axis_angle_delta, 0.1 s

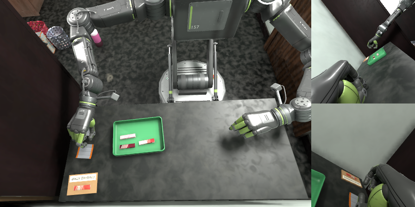R 600 -477 837, 58 -9 -81, 80 -15 59, 11, tips 18 29 106, 18 65 108, 6 44 74, -10 41 66, -21 39 59. L 543 67 822, 13 -58 -80, -19 78 -60, 0, tips 21 -44 80, 18 -48 125, 6 -43 74, -10 -40 67, -22 -39 60. Base. Camera 775 -158 1512, -44 -8 -89, -2 100 -9

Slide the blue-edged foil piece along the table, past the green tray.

right position: -0.7 -0.1 0.6; rotation: 0.12 -0.99 -0.09 0.6; gripper: 1.1; thumb: 0.0 -0.1 0.0; index: 0.0 0.0 0.0; middle: 0.0 0.0 0.0; ring: 0.0 0.0 0.0; little: 0.0 0.0 -0.1
left position: -0.7 0.0 0.5; rotation: 0.11 -0.99 0.05 0.6; thumb: 0.0 -0.1 0.0; index: 0.0 -0.1 0.0; middle: 0.0 0.0 0.0; ring: 0.0 0.0 0.0; little: 0.0 0.0 0.0
base: -3.8 -0.1 -2.1
